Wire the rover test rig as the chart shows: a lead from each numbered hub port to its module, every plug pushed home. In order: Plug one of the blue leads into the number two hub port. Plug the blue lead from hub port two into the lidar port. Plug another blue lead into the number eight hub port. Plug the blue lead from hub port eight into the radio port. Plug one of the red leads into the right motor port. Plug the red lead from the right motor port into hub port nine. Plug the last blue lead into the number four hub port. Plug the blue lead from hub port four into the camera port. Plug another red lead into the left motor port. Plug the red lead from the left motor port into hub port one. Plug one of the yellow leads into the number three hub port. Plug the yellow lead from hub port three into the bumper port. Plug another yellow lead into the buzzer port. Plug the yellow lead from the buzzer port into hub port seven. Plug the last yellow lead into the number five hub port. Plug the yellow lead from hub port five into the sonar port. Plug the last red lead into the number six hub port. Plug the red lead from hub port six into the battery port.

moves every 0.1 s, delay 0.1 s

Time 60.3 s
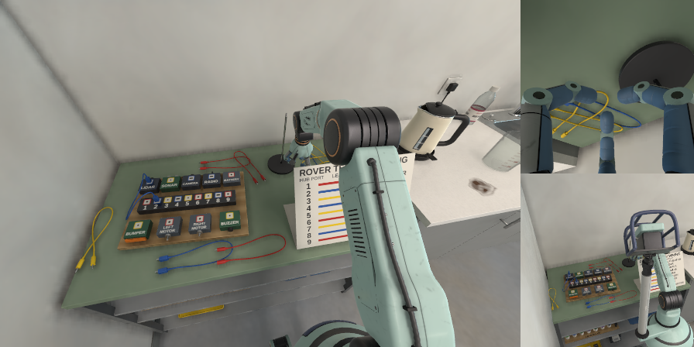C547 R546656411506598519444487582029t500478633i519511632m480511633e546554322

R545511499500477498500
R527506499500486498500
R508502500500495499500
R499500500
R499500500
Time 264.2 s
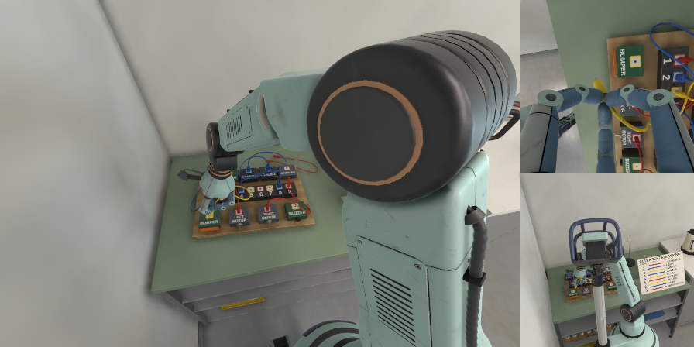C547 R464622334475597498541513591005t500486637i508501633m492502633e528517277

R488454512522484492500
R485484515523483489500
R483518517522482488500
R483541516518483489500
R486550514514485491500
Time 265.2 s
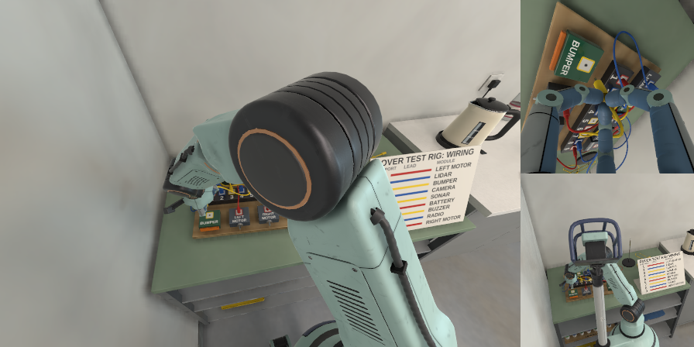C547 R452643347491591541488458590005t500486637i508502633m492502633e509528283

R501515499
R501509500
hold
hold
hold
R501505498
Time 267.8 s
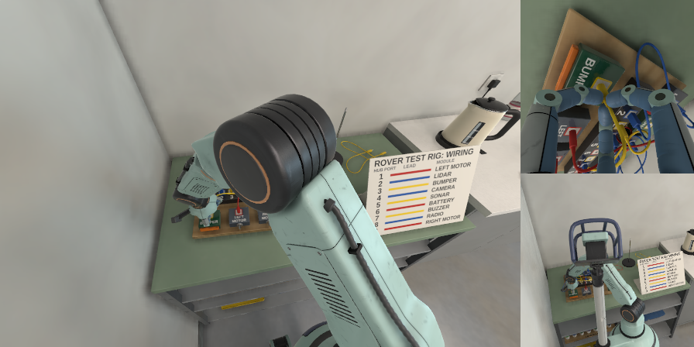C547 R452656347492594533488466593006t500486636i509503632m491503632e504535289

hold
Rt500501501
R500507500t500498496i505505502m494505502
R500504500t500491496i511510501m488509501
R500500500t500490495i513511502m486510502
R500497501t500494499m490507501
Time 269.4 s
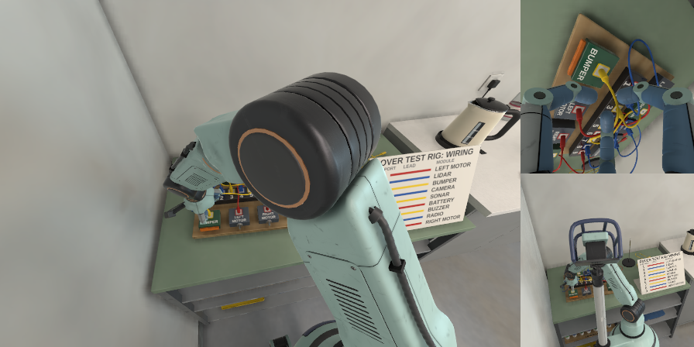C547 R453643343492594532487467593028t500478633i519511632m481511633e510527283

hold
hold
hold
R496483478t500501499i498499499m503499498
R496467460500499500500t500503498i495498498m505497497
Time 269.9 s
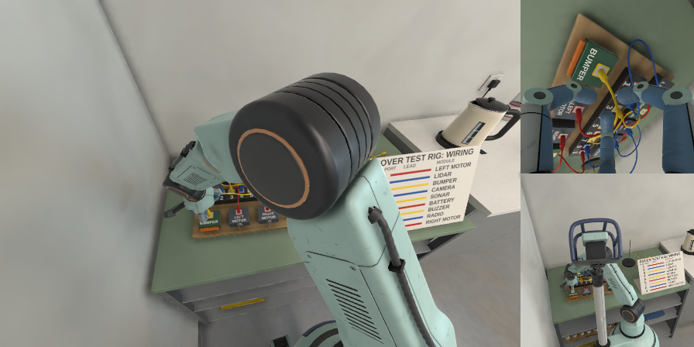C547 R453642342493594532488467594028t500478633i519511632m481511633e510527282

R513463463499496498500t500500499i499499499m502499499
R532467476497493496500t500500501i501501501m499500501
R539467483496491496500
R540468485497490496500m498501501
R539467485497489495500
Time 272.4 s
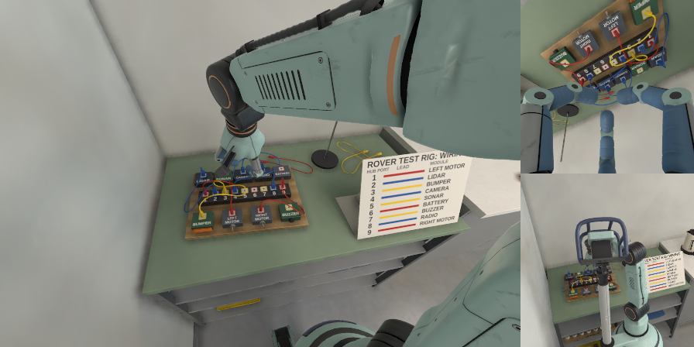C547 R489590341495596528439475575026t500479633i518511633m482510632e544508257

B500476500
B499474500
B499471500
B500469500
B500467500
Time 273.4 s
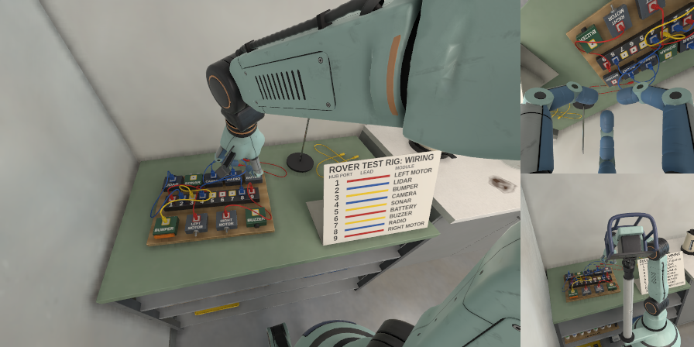C547 R489590341495596528439475575026t500479633i518511633m482510632e545508257

B500461500
B500461500
B500461500
B500461500
B500462500
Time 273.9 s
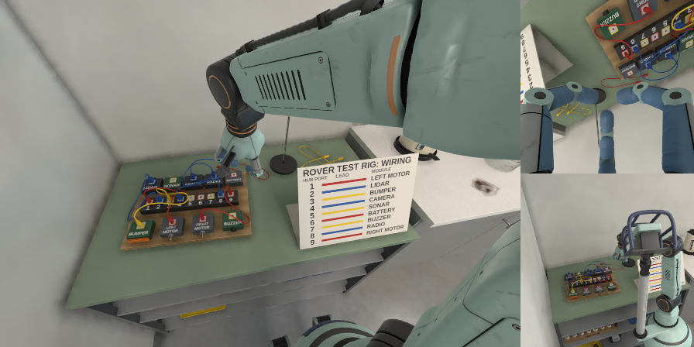C547 R489590341494596528439475575026t500479633i518511633m482510632e545508257

B499463500
B499464500
B500466500
B500467500
B500469500
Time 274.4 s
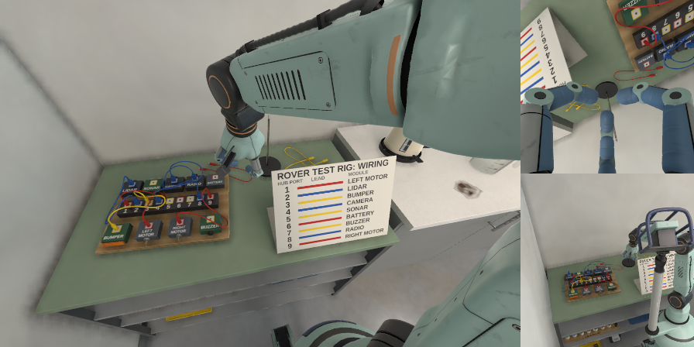C547 R489590341494596528439475575026t500479633i518511633m482510632e543508257

B500470500
B500473500
B499475500
B499477500
B500480500
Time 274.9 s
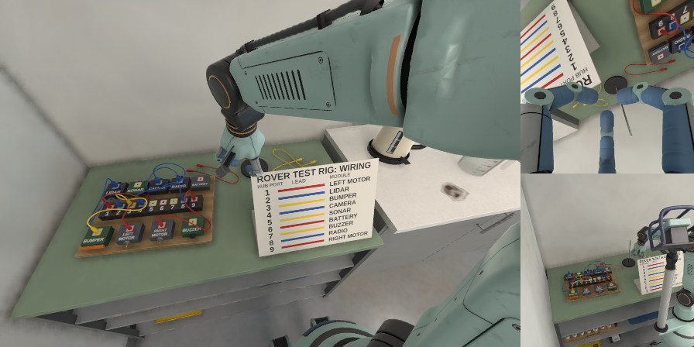C547 R489590341494596528439475575026t500479633i518511633m482510632e543508257

B500482500
B500485500
B500488500
B500492500
B500494500
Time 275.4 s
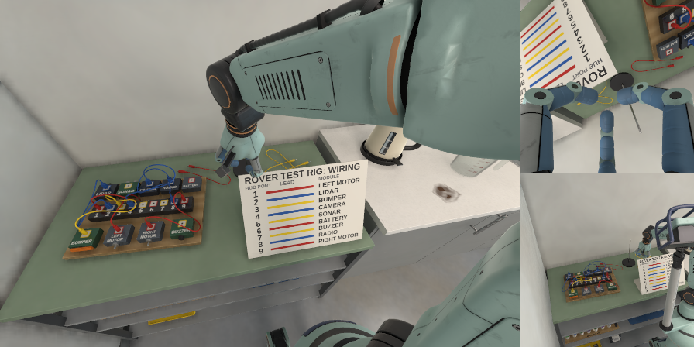C547 R489590341494596528439475575026t500479633i518511633m482510632e544508257

hold
hold
hold
hold
hold
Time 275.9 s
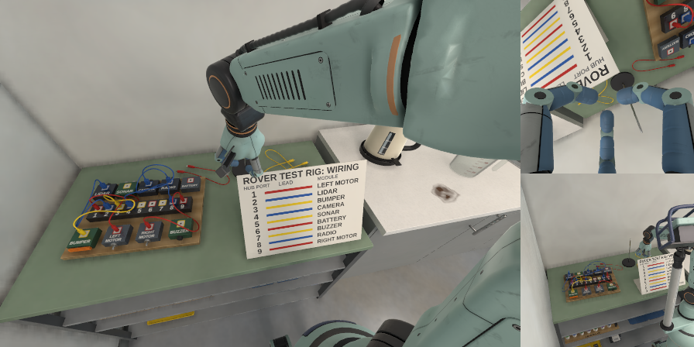C547 R489590341494596528439475575026t500479633i518511633m482510632e545508257

R501491524501495499500
R501482548503491499500
R502481559503489498500
R504484558503488498500
R510489558503487498500
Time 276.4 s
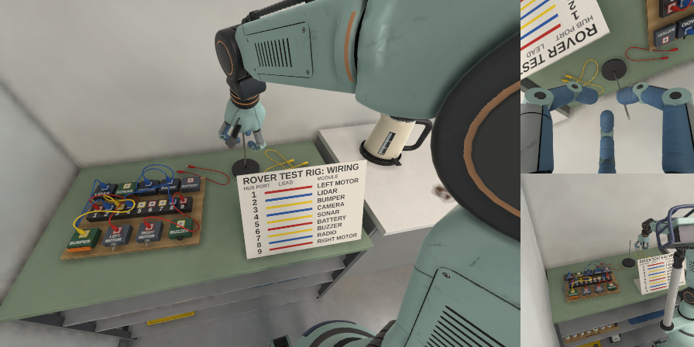C547 R490582364492595530427474563026t500479633i518511633m482510632e538512270

R516498556503486498500
R524513551501485497500
R530527542499485496500
R534536534498486496500
R536540528498486496500
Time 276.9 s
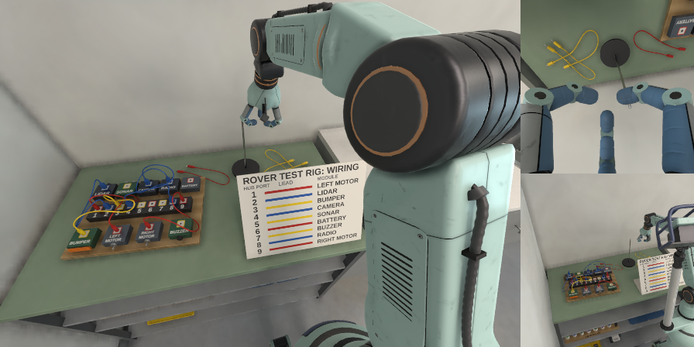C547 R503591390489596527411479541026t500479633i518511633m482510632e537522291

R537543524498486496500
R537543521498487497500
R537544519498488497500
R537545517498488496500
R537545516498488496500
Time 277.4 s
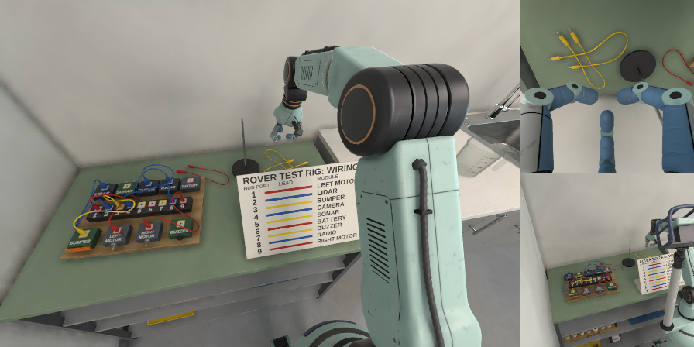C547 R524616402490598520403486518026t500479633i518511633m482510632e542533306

R537544515498488497500
R537545514498487497500
R535543513499488498500
R521526508500493499500
R507508503500498499500
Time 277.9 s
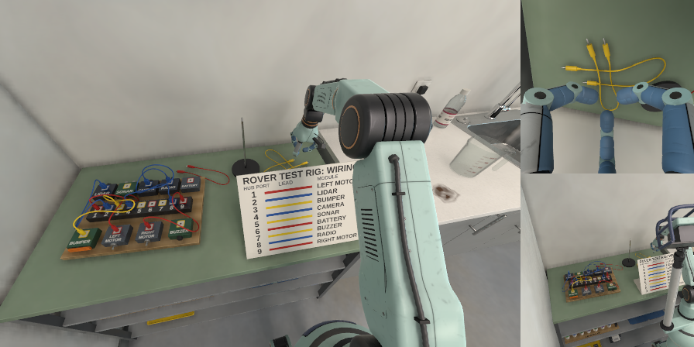C547 R542637408490598515400491498026t500479633i518511633m482510632e548545316

hold
R499500499
hold
R501502500500499500500t500498500i501501500m499501500
R505514502500490500500
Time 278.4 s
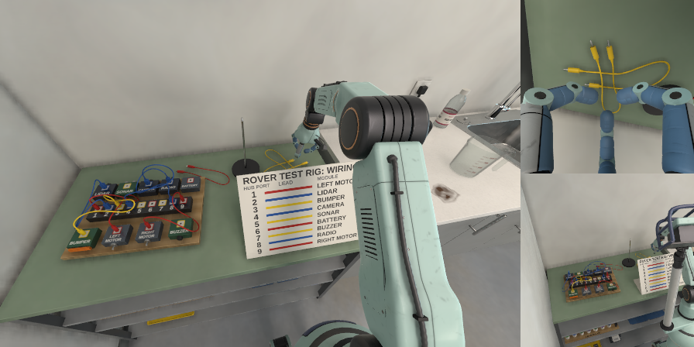C547 R542638409491598515400491497026t500479633i518511633m482510632e549546318

R510527504500480501500
R513534504500476502500i501500500
R514534503501475502500
R513534502502475501500
R512532500502477501500
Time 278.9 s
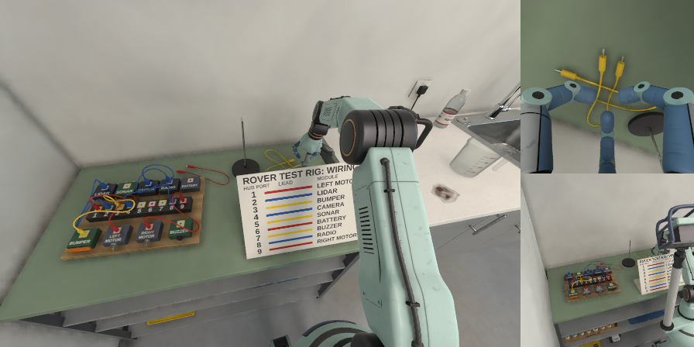C547 R548653410484598511409490459029t500477633i519511633m481511632e553556323

R507519500501486501500
hold
hold
hold
R500500500
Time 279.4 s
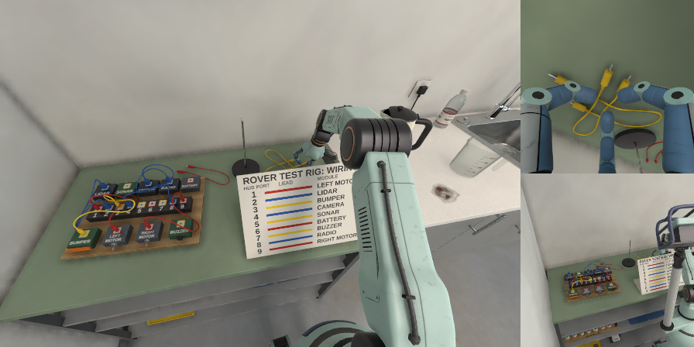C547 R550660410482598509418490444029t500477633i520511633m481511632e556562326

hold
R499506501
R498516501
R497523502
R496524503
R496522502
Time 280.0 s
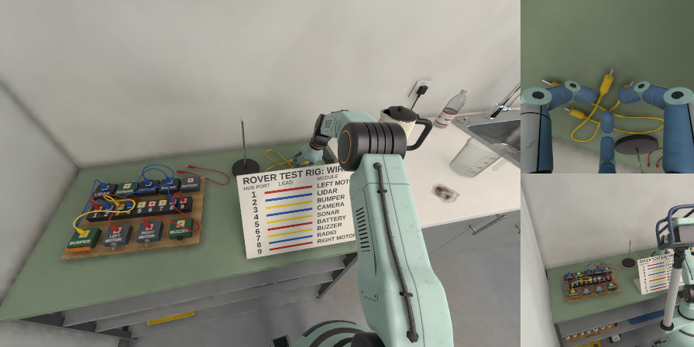C547 R550666411482598509418490444029t500477633i520511633m481511632e556565328

R497516501501500501500
R498512501
R499509501
R500505500
R500503500
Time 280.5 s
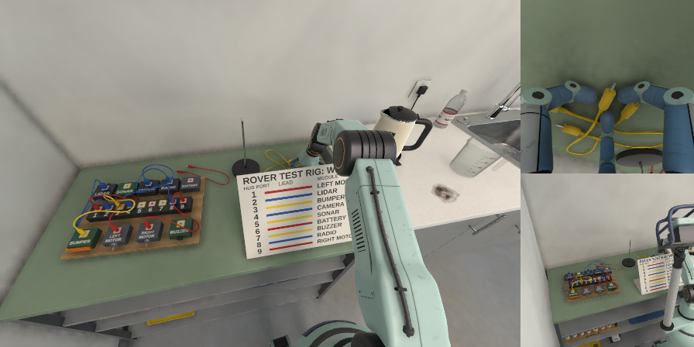C547 R548674412481598509418489444029t500478632i519511632m481511632e555571330

hold
hold
hold
R500503500t500504501i496498501m504498500
hold
Rt500504501m504498500
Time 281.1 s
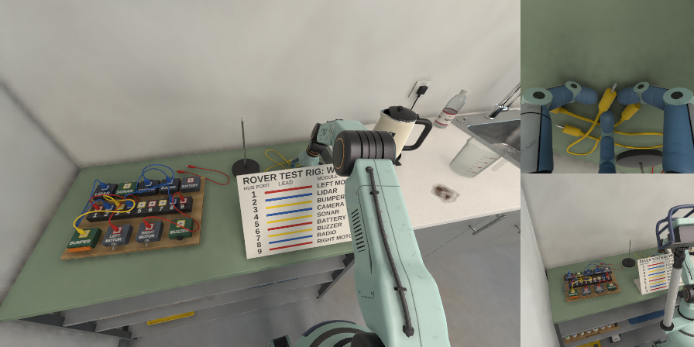C547 R548675412481598510418490444025t500480632i518511632m482511633e555571330

Rt500503500i496497500m504497500
Rt500503500i496497500m504497500
Rt500503501m504497500
Rt500498500i501500500m501499499
Rt500501499i498498498m504498497
Rt500503497i495496495m507496494
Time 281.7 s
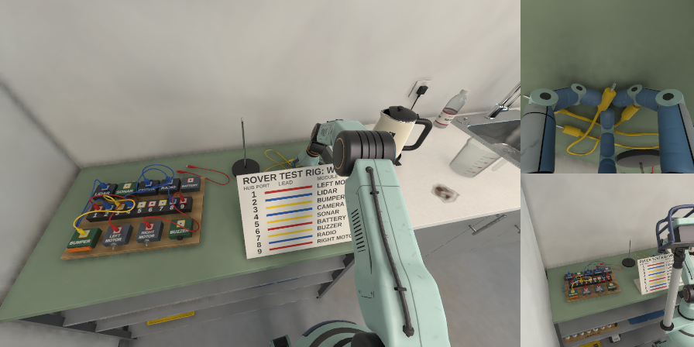C547 R548675412481598510418490444016t500484632i513508632m486508633e555571330

R500501500t500505497i493495495m508495494
R500497500m506495496
R500493500t500506498i496496498
R500489500m503495498
R500487500
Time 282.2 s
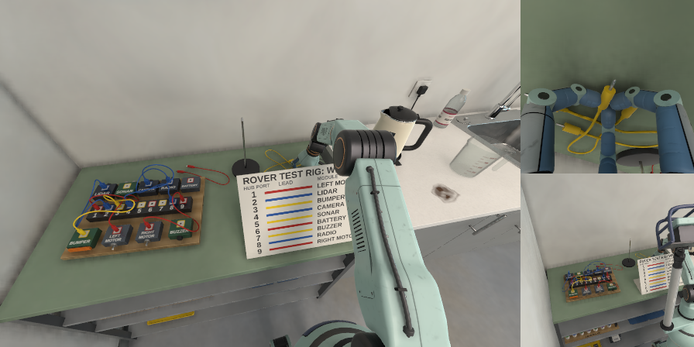C547 R548673412481598510418489444010t500484631i509507630m491507630e555570329

R500487500t500506497i497495497m503494497
R498488499499502499500
R490485495496513499500
R481481491494526498500
R477478488493531497500
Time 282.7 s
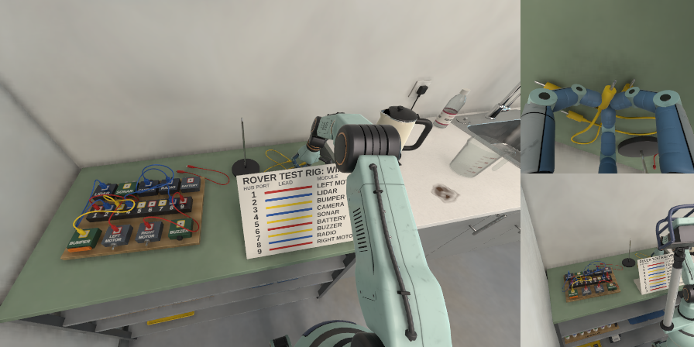C547 R546666411482598509413489451010t500484631i509507631m491507631e554565328

R477479487493531497500
R476480487494532497500i498494497m502493497
R476482487495533497500
R476484487495533497500
R476488487496532497500
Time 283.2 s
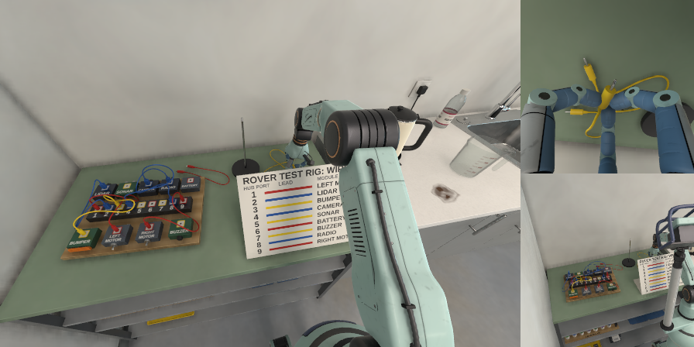C547 R534655404492600505401491512010t500484631i509507631m491507631e545554322

R476493487497533497500
R478498488498533498500
R479503489499533498500
R480507490499532497500
R479511490500532497500m501493497
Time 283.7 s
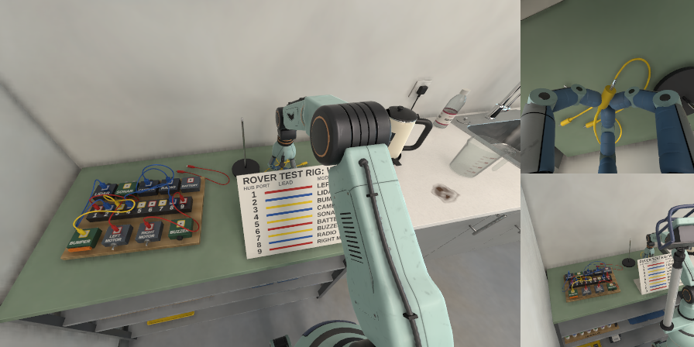C547 R520653396500600503430498572010t500484631i509507631m490507631e535550318

R480513490501533497500
R481513491502533498500
R482514491502532498500
R483515491502533498500t500506496i499494497m501493498
R483516492502533498500
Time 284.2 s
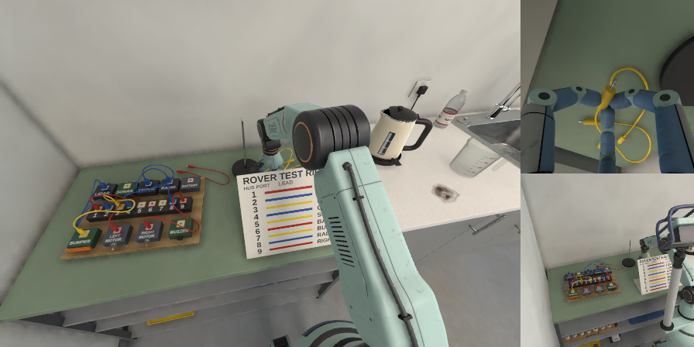C547 R511659391506600503480498598010t500484631i509507631m490506631e529552318

R484516492502532498500
R485517492503530498500
R491519495502519499500
R497519498
R500516500500501500500
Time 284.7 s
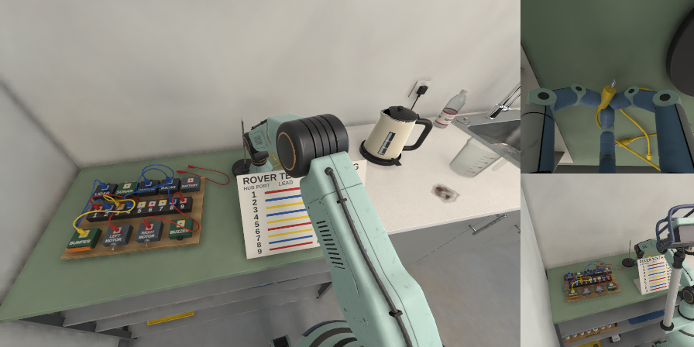C547 R503669387511599502532495594010t500484631i509506631m490506632e523557319

R500512500
R500507500
hold
hold
hold
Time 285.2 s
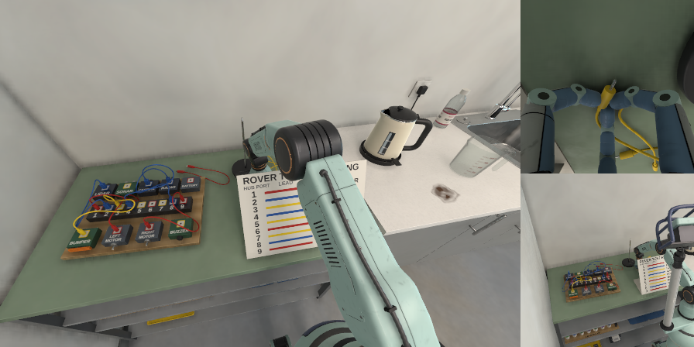C547 R503674387511599502533495594010t500484631i509506631m490506632e522561320

hold
Rt500504498i500497499m500497499
R500501500t500499500i499500500m501500500
Rt500498500i502501500m498501500
Rt500496500i504502500m496502500
Rt500493501i509505500m490505500
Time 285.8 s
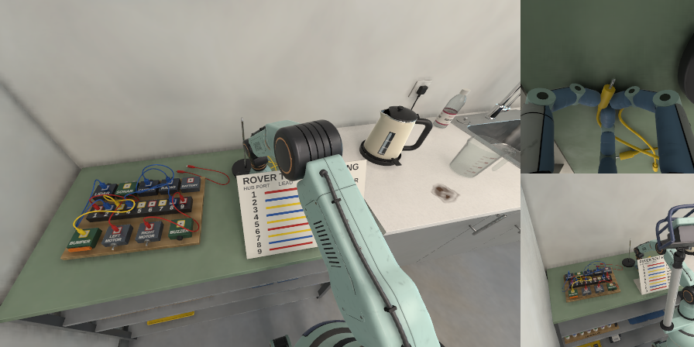C547 R503674387511599502533495594012t500482631i510507631m490507632e522561320

Ri508504501m489505500
R500498500m492503501
R500497500t500499500i503501501m497501501
hold
Ri501500501
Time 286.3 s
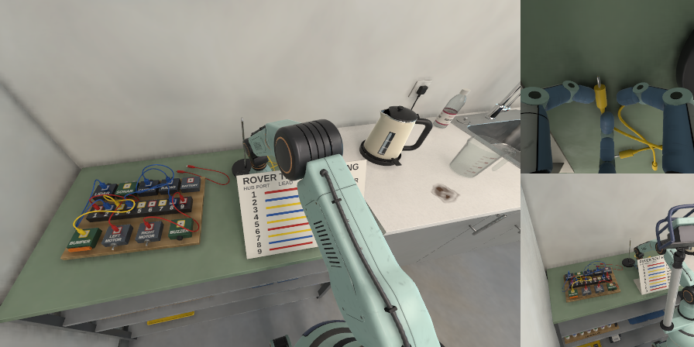C547 R503674387511599502533495594030t500475632i518511632m480512632e522560320

hold
hold
hold
R500482500t500502500i499499499m501499499
R502468501500498500500t500504499i496497498m504497498
R508476505499486498500t500506498i492496496m508496496
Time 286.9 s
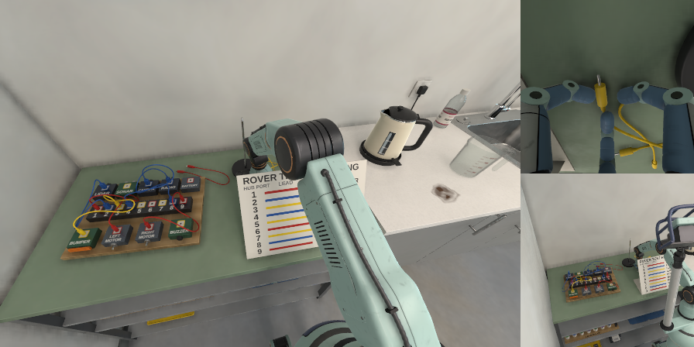C547 R503671387511599502533495594030t500476632i519511632m480512632e523558319

R516492510497473495500t500504501i498499501m503499501
R519498514496467493500t500501500i499500500m501500500
R520499515495467493500t500500502i503501503m498501503
R520499515495467494500i502501501m499500501
R521499515495466493500m499500501
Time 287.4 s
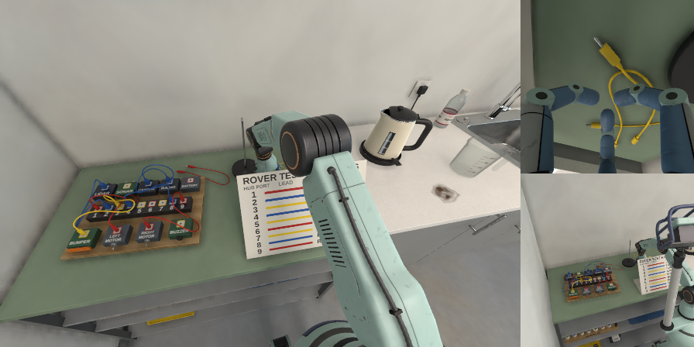C547 R511664393518598503487499599021t500481632i515509631m484509632e525558320

R521498515496466493500
R520498515496467494500
R519498516495467493500
R520498517494467492500
R520499517494466493500
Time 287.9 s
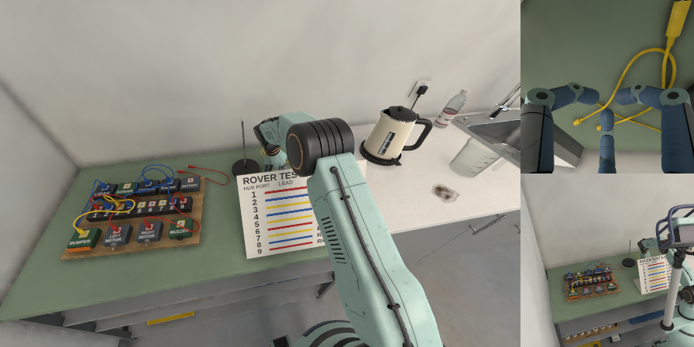C547 R524663402527596510426514566022t500481633i517509632m484509632e529562323

R520498517495466493500
R520498517495466492500
R520498517494466492500
R519498517494468492500
R520498518494467491500
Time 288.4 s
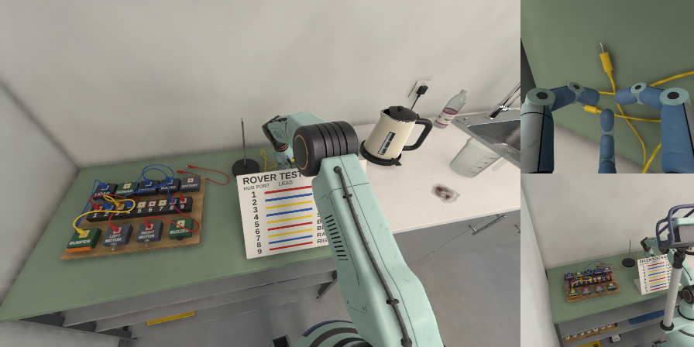C547 R535662412531593518405531506022t500481633i517509632m484509632e533564325

R519498517494467491500
R519498517494467491500
R519499516494467491500
R516499515495469492500
R510499510497481495500
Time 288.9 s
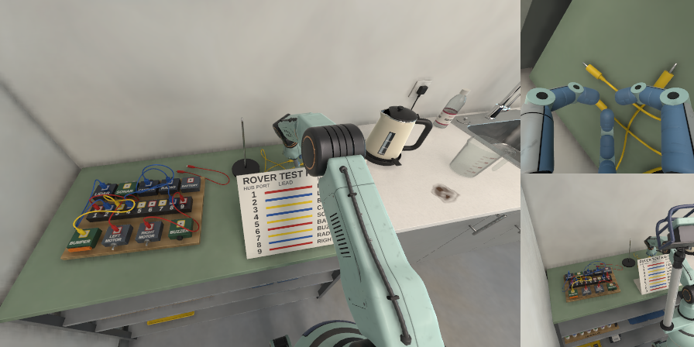C547 R546661422532590528427542447022t500481633i517509632m484509632e538566327

hold
hold
hold
hold
R503509502500498500500
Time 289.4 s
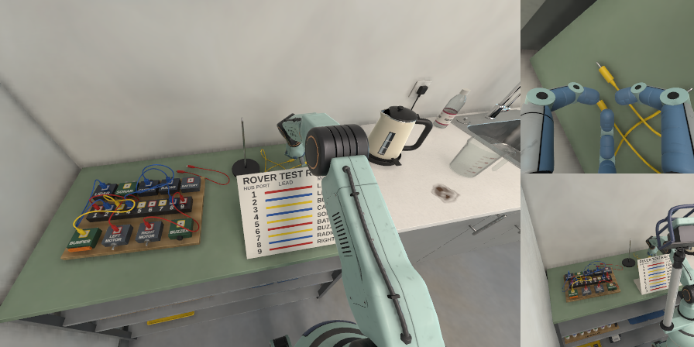C547 R547661424532590530434544438022t500481633i517509632m484509632e539566327

R506519505500496499500
R507523506500496499500
R507522505500496500500
R505517504
R503513503501499500500
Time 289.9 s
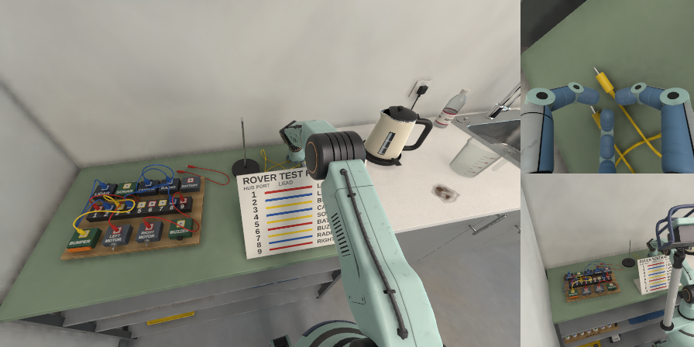C547 R550670426530590532438544435022t500481633i517509632m484509632e540573329

R501511501
R500507500
R500503500
R500503500
hold
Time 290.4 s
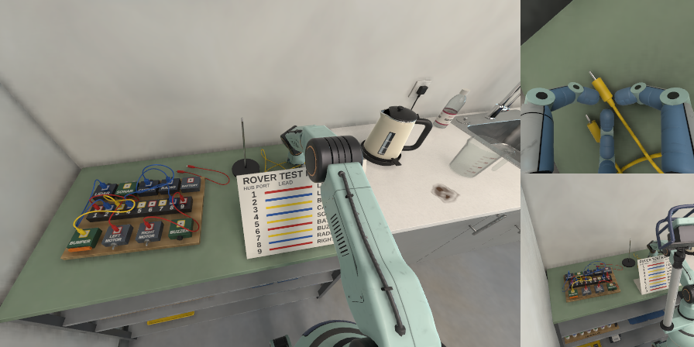C547 R551674427530589533439545434022t500481633i517509632m484509632e541576331

hold
Rt500501500i500501501m499501501
hold
hold
hold
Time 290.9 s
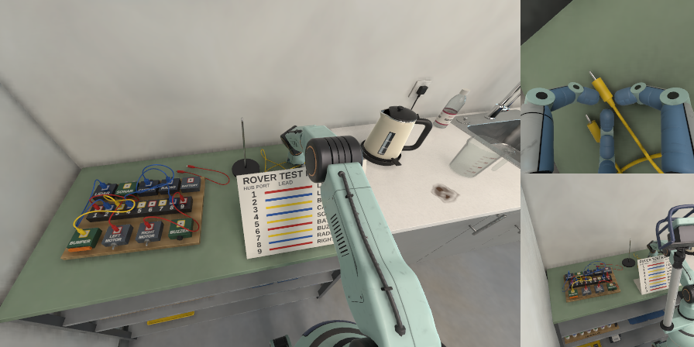C547 R551674427530589533439545434022t500481633i516509632m484509632e541576331

hold
Rm499501502
Rm499502502
hold
hold
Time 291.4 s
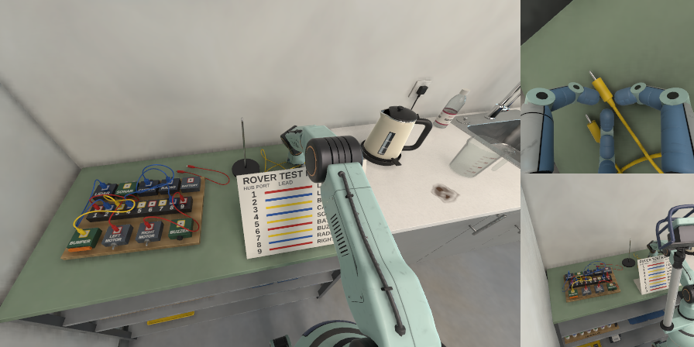C547 R551674427530590533439545434021t500481633i516509632m484509632e541576331

Ri500501502
Rm498502502
Rt500502500i498500502m501501502
Rt500505500i496498500m504498500
R500504500i495498500
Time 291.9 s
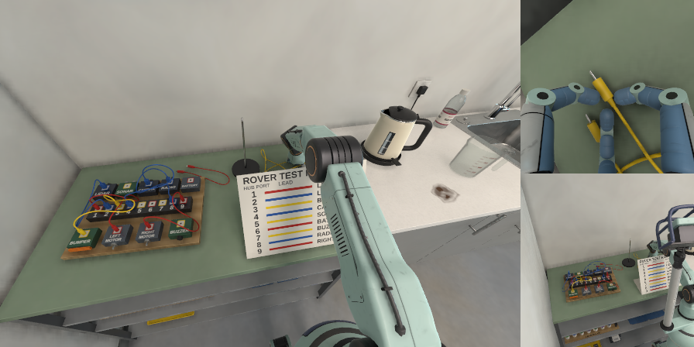C547 R551674427530590533439544434021t500482633i516509633m484509633e541576331

Rt500499500i495497500m505498500
R500503500i499500500m505498500
Rm504498500
Rm504497500
R500502500i500501500m505497500
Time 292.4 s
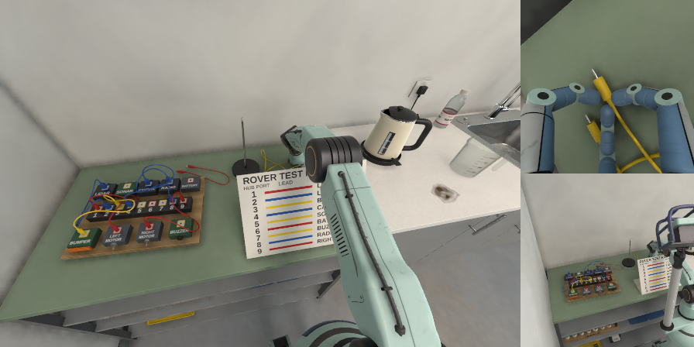C547 R551674427530590533439545434014t500482633i513507633m490506633e541576331

Rm502499500
Rt500504499i496498498m504498497
Rt500507497i491496495m507496494
R500499500t500510495i488494492m510494491
R500496500
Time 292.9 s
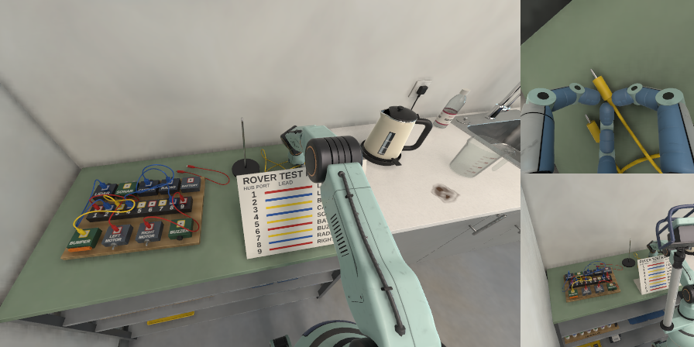C547 R551674427530589533439545434011t500483632i514507633m493503632e541576331

R500491500i487493491m509496492
R500486500
R500477499m508498494
R500469499
R500475500
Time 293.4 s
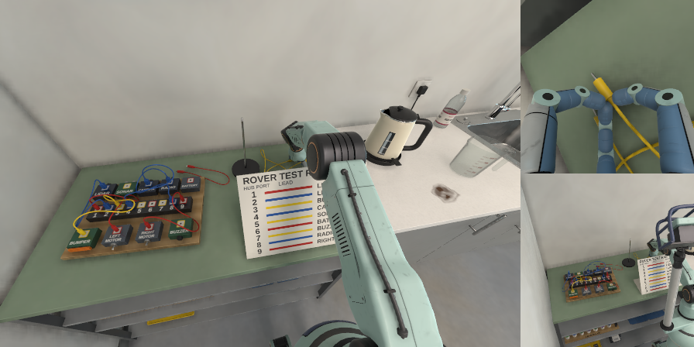C547 R551667427530590533439545434006t500489629i514508634m494500630e541571329

R500490500
R500499500499500500500
hold
Rt500500504i486492490m509498494
Rt500502504i491495494m506498496
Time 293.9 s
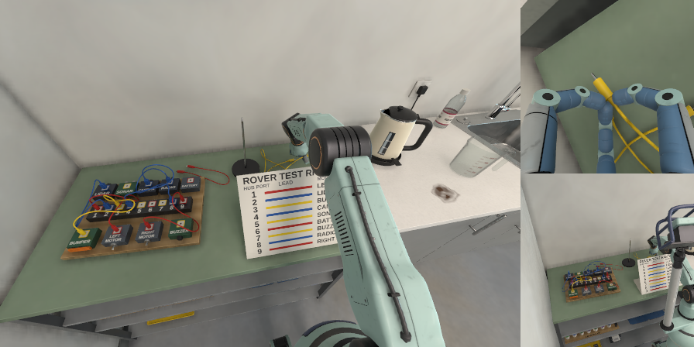C547 R551661427530590532439544434006t500489629i514508634m494500630e541568328

Rt500504503
Rt500500505
Rt500497505
Rt500496504
Rm506496494
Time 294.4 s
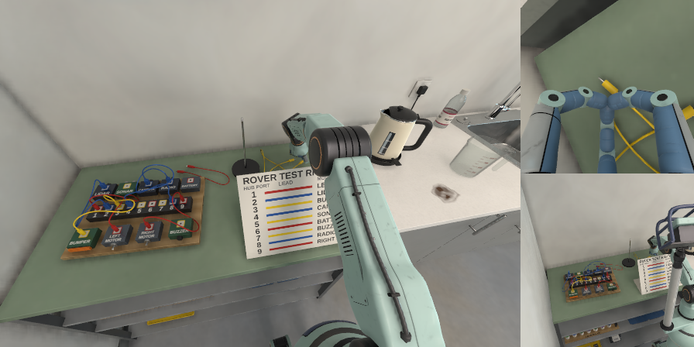C547 R551661427530590532439544434000t500491632i508504630m495503632e541568328

hold
hold
Ri497499498
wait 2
R488500492505497496500t500492500i508505502m490507500
R478499485508493493500t500490500i509505502m489507500
R482498488506495495500
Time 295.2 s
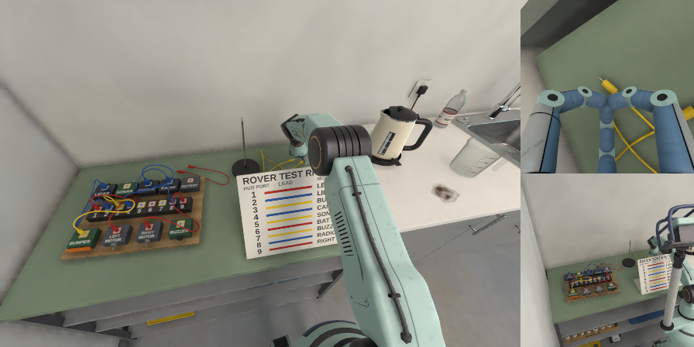C547 R547661424532587537443549434007t500486633i510506631m492504631e537562325

hold
R500501500
hold
R500502500
R504509505
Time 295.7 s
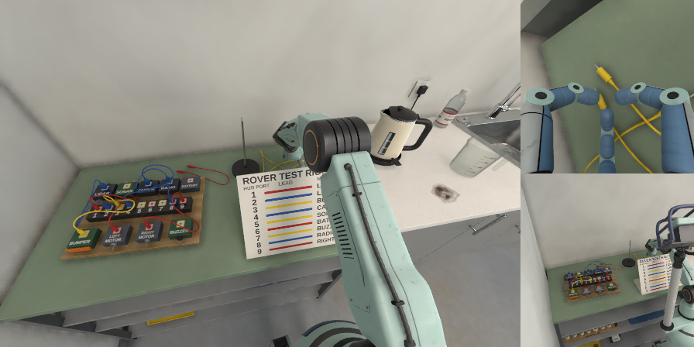C547 R544661423534585541446553435022t500481632i517509632m484509632e536561324

R509516510499499500500
R511520512
R511520512500499500500
R507518508
R503514504
